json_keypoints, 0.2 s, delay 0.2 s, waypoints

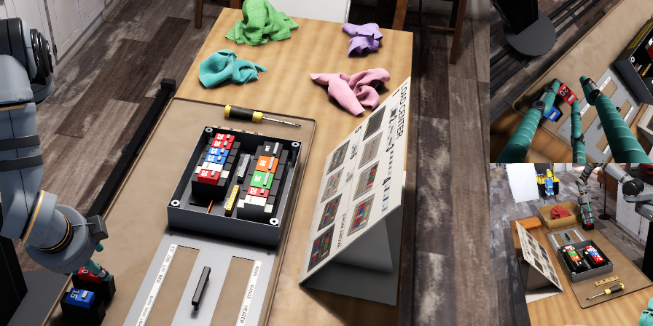R 415 -240 927, 0 47 -88, -1 88 47, 51. Base. Camera 836 -934 1837, -15 75 -65, 97 22 3
{"arm": {"points": [414.5, -296.3, 1033.1, 415.1, -271.7, 910.4, 414.7, -208.8, 943.6]}, "base": [0.0, 0.0, 0.000]}

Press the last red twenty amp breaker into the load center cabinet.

{"arm": {"points": [437.5, -251.6, 1089.9, 437.2, -209.5, 976.4, 437.1, -181.3, 991.3]}, "base": [0.0, 0.7, 0.000]}
